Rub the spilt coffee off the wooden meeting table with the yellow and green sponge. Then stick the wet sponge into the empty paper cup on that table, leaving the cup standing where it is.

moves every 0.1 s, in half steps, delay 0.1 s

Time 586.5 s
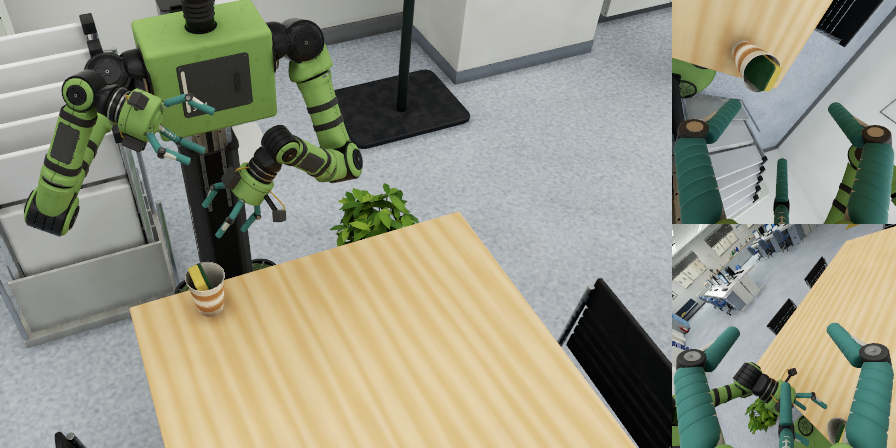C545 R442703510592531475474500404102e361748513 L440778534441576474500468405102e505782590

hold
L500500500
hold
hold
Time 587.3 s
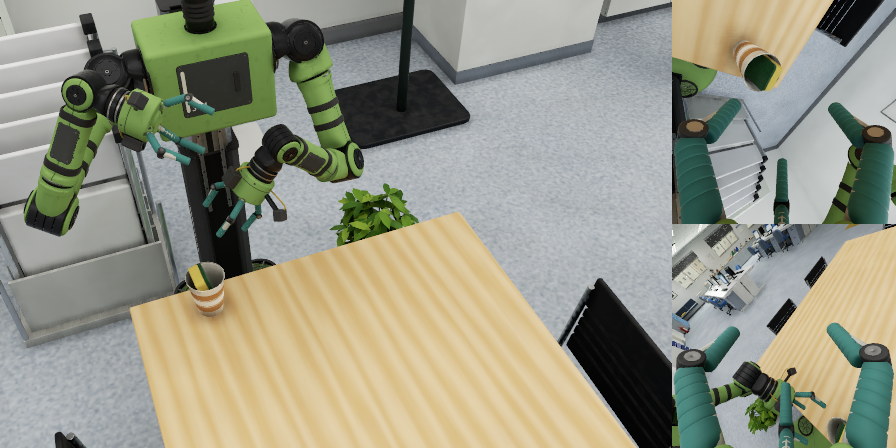C545 R442703510592531475473500404102e361748513 L440778534441576474500468405102e505781589

hold
hold
hold
hold
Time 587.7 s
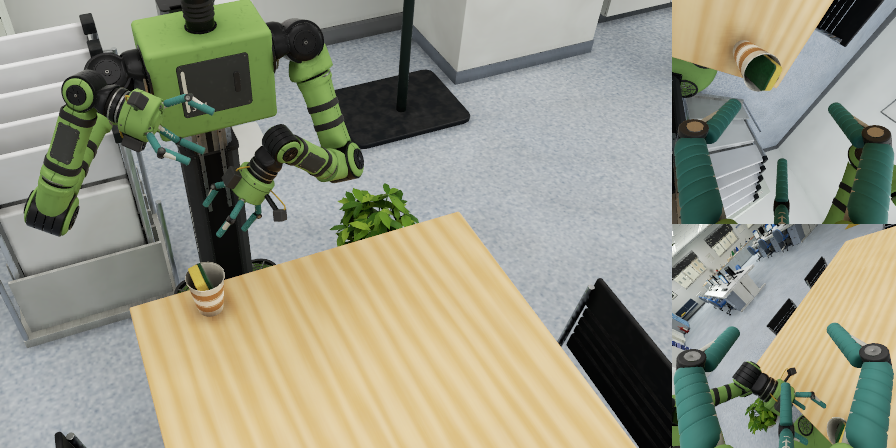C545 R442703510592531475473500404102e361748513 L440778534441576474500468405102e505781589

hold
hold
hold
hold
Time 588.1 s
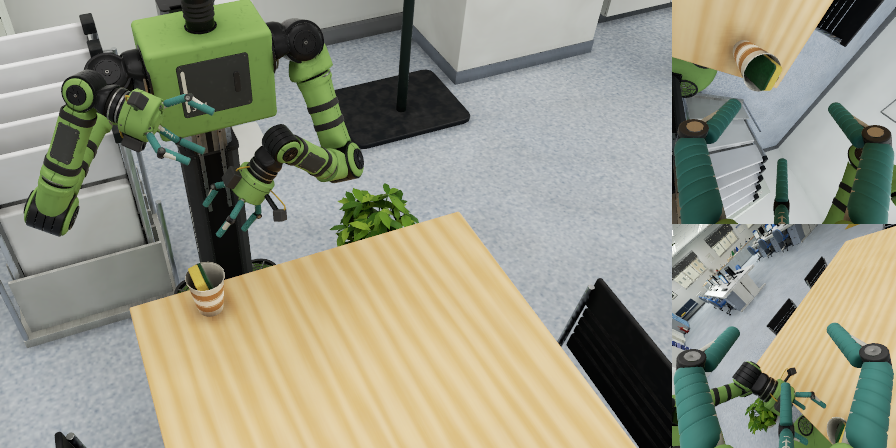C545 R442703510592531475473500404102e361748513 L440778534441576474500468405102e505781589

done
